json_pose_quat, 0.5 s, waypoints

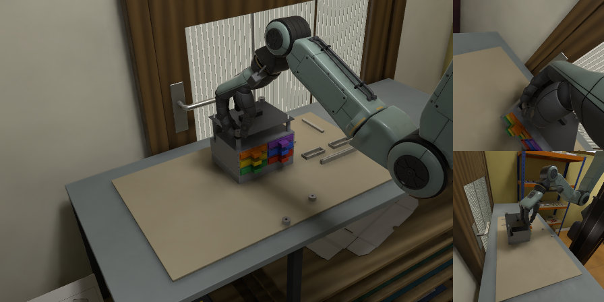R 555 234 158, -3 -1 -100, 83 56 -3, 7, tips 16 43 147, 31 68 149, 8 70 148, -13 50 68. Base. Camera -286 491 654, 82 -22 -53, -29 -95 -6
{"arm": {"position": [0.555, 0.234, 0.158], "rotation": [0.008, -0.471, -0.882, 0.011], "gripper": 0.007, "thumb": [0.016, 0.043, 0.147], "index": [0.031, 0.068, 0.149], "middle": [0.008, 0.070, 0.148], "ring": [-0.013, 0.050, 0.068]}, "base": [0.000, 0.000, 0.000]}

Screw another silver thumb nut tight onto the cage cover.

{"arm": {"position": [0.557, 0.235, 0.159], "rotation": [0.006, -0.601, -0.799, 0.010], "gripper": 0.000, "thumb": [0.025, 0.073, 0.135], "index": [0.028, 0.054, 0.143], "middle": [0.007, 0.056, 0.142], "ring": [-0.014, 0.052, 0.067]}}
